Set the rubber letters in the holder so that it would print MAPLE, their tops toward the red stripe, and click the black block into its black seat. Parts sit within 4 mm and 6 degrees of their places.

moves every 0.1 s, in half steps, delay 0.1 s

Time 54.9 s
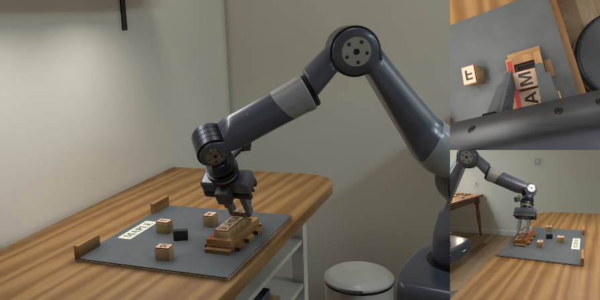C511 R500608589524580555591500459031e559517555

R501504496
R498500496
R498498496
hold
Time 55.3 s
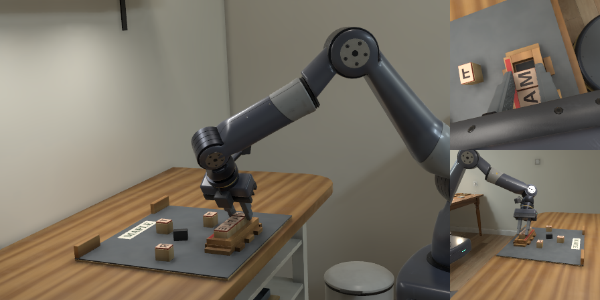C511 R500609589524580555591500459031e558518555

hold
R500498497499500501512
hold
hold
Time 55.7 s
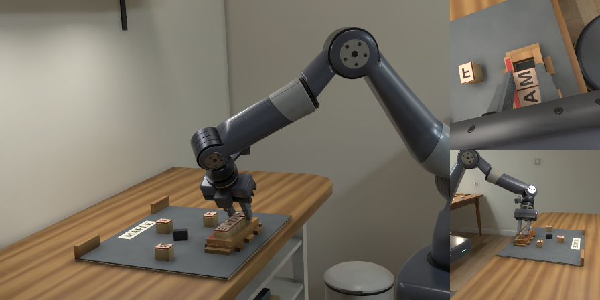C511 R500609588524580555591500459036e558518555

hold
hold
R503490503
R501478501
R497464500496498502500
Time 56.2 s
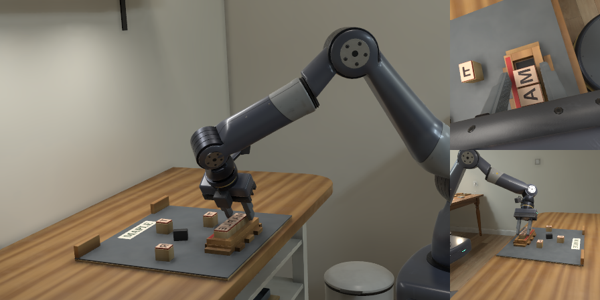C511 R500608588524580555591500459043e558517554

R487460496492494503500
R462472491479486508500
R433490487466478512500
R407500482451472514500
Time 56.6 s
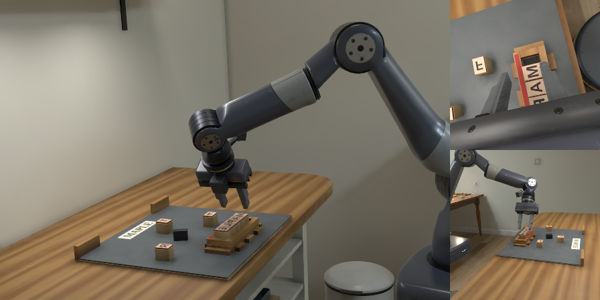C511 R495601587519585549593500464043e561515555

R393504477444466513500
R395504478445466512500
R410502482452472507500
R440502488466480504500
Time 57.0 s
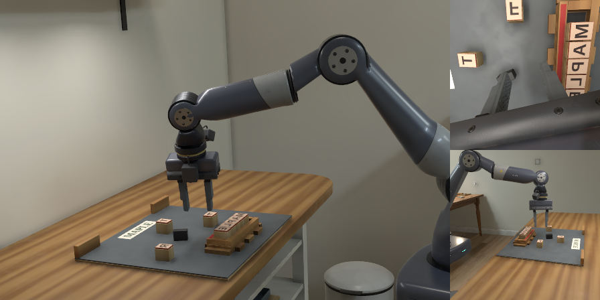C511 R473602583502599516599500487043e553523562

R471502492482488502500
R491498495493496502500
hold
hold
